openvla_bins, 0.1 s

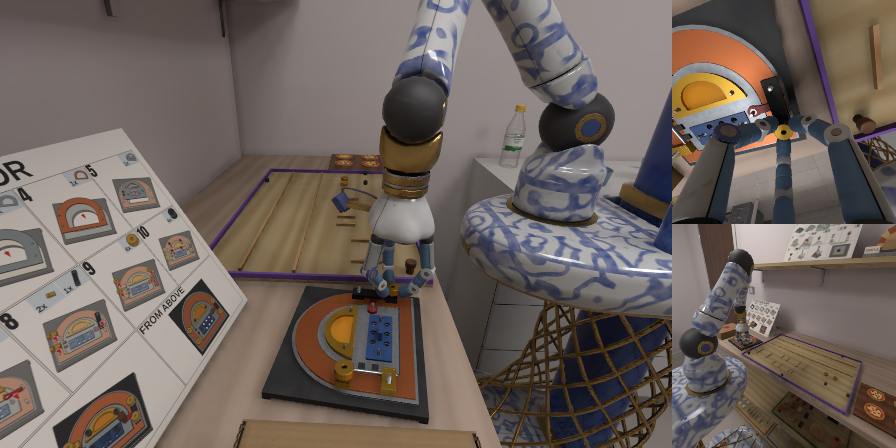R 84 91 521, -4 90 43, 83 -22 52, 16, tips 0 -16 146, 13 7 146, -15 8 146. Base. Camera 348, 1 -91 -42

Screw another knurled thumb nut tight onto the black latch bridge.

128 128 127 126 158 142 2 128 128 128 128 128 128 128 128 128 128 128 128
